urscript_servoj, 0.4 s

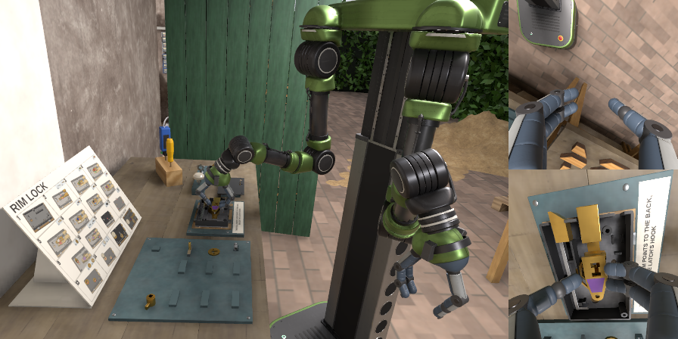R joints 1 -15 124 -20 -69 -151, 431 -265 37, 7 -2 -100, -87 49 -7, 29, tips 0 -23 129, 12 22 130, -12 23 130. L joints 36 1 137 -35 -110 -143, 325 468 182, 0 0 -100, -5 100 0, 43, tips 0 31 145, 12 -29 146, -12 -30 146. Torso joints 669. Base. Camera 859 735 616, -47 -80 -37, -87 48 6
servoj([0.0163, -0.2690, 2.1690, -0.3505, -1.2097, -2.6353]) # right
rq_move(197) # right
set_thumb([0.000, -0.023, 0.129]) # right
set_index([0.012, 0.022, 0.130]) # right
set_middle([-0.012, 0.023, 0.130]) # right
servoj([0.6222, 0.0219, 2.3864, -0.6090, -1.9157, -2.4982]) # left
rq_move(168) # left
set_thumb([0.000, 0.031, 0.145]) # left
set_index([0.012, -0.029, 0.146]) # left
set_middle([-0.012, -0.030, 0.146]) # left
set_torso([0.669])
set_base([0.000, 0.000, 0.0000])

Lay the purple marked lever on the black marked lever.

servoj([0.0140, -0.2906, 2.1655, -0.3667, -1.1674, -2.5899]) # right
rq_move(228) # right
set_thumb([0.000, -0.018, 0.127]) # right
set_index([0.012, 0.018, 0.129]) # right
set_middle([-0.012, 0.019, 0.129]) # right
set_middle([-0.012, -0.029, 0.146]) # left
set_base([0.000, 0.000, 0.0004])
